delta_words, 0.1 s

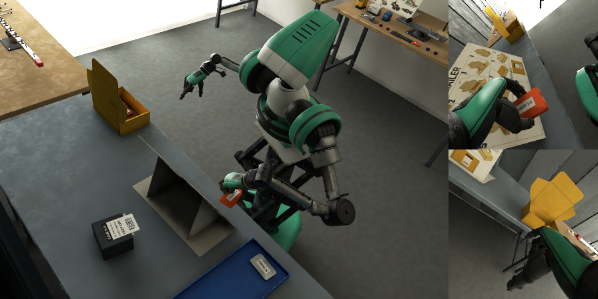R -22 1184 1566, -16 98 -12, -79 -20 -59, 72, tips 15 -12 123, 15 105 123, 6 43 74, -10 41 66, -21 39 59. L 173 1126 913, 1 100 -2, 79 -2 -61, 51, tips 15 -12 125, 23 -78 125, 6 -79 125, -10 -43 56, -22 -42 51. Base. Camera 2059, 9 70 71, 99 -12 0

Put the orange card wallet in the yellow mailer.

R right 0 tipaway 0 open 1t500500500m500500500l500500500 L left 42 away 39 cw 3 close 15t503456487i498524494m500523493r500500500l500500500 B500500500
